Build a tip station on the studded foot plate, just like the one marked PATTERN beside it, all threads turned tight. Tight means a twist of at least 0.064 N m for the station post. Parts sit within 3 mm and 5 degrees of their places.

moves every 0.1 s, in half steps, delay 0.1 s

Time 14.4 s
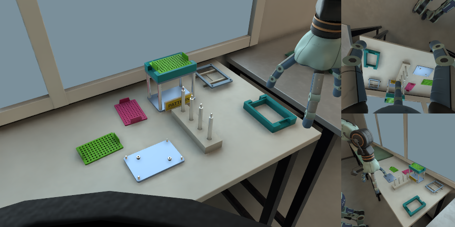C540 R569596378499600500403499475142t500418647i571541647m429541647e551506298

hold
B502499500
B506495500
B511490500
B518484500
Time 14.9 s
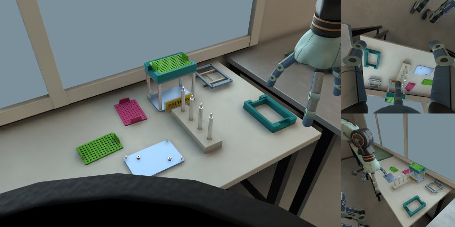C540 R570596379499600500403499475142t500418647i571541647m429541647e552506299

B524480500
B528476500
B532473500
B535469500
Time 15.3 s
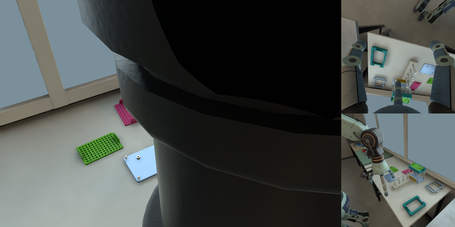C540 R576596392499600500403499475142t500418647i571541647m429541647e557506310

B539466499
B541465499
B543464500
B543463500
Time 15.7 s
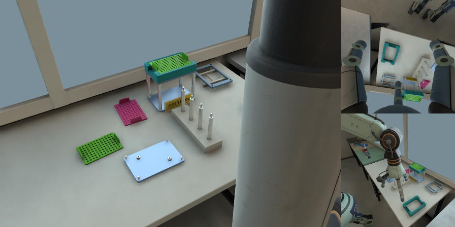C540 R586596413499600500403499475142t500418647i571541647m429541647e567506330

B543463500
B541465500
B540466500
B537468499
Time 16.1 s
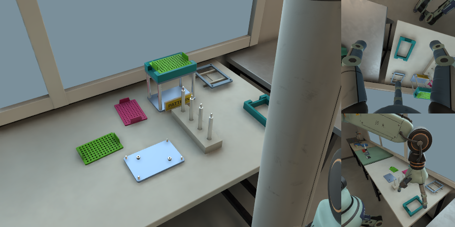C540 R597596435499600500403499475142t500418647i571541647m429541647e578506352

B533472499
B529475500
B524479500
B519484500
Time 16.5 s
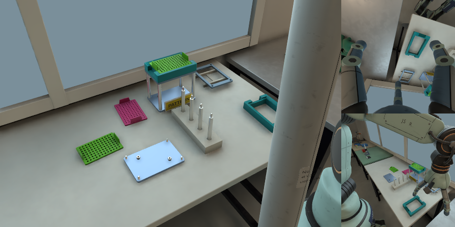C540 R605596452499600500403499475142t500418647i571541647m429541647e586506370

B514488500
B508493500
hold
hold
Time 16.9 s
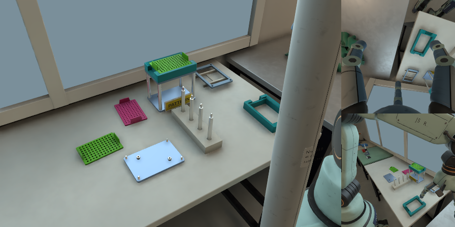C540 R609596458499600500403499475142t500418647i571541647m429541647e590506377

hold
hold
hold
R486506491500496500500t500508500i493496500m507496500
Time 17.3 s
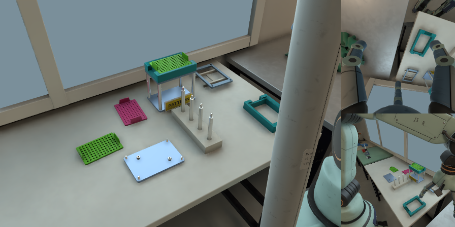C540 R608596457499600500403499475142t500418647i571541647m429541647e590506377

R465512479500490500500t500512500i490494500m510494500
R444518465500486500500t500511500i490494500m510495500
R425524455500480500500t500509499i491495499m509495499
R414528449500478500500t500506500i491495500m509495500
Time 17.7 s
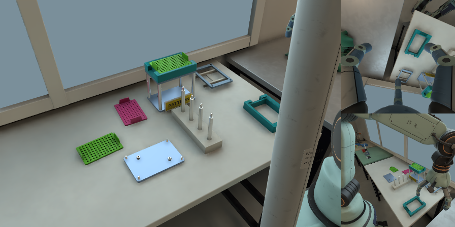C540 R599600452499600500405499467123t500430647i560535647m440535647e588505374

R409530446500476500500t500505500i491495500m509494500
R413528445500476500500t500505500i490494500m510494500
R411528445500476500500t500507500i490494500m510494500
R409526446498476500500t500508500i490494500m510494500
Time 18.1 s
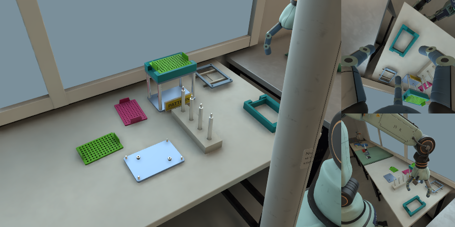C540 R580606440500600501413501451101t500437647i549528647m451528647e584502365

R409526446498476502500t500508500i490494500m510494500
R409526446500476502500t500508500i490494500m510494500
R411526445500476502500t500508500i490494500m510494500
R411526445498478502500t500509500i489494500m511494500
